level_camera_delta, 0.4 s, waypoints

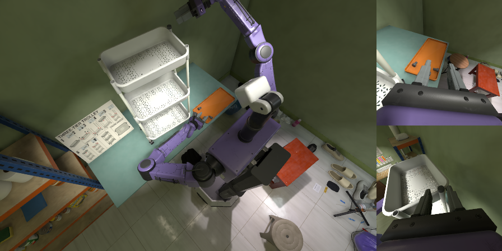R -58 493 809, -89 40 -21, -23 0 97, 38. L 84 1053 583, 55 41 73, 80 0 -60, 42. Base. Camera 1259, -2 90 44, 100 2 0

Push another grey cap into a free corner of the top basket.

R500500500 L496640543500500500500 B500500500
